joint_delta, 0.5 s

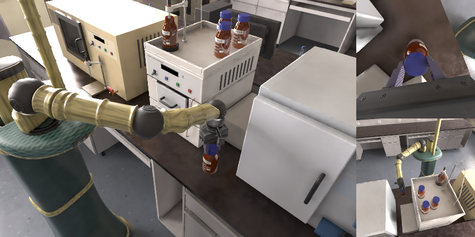R joints -18 94 71 63 95 -71 112, 503 437 142, 1 1 -100, -51 -86 -2, 51. Torso joints 937. Camera 819 -251 951, -45 62 -65, 81 58 -1

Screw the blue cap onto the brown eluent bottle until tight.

R489512478480511519896490 T499
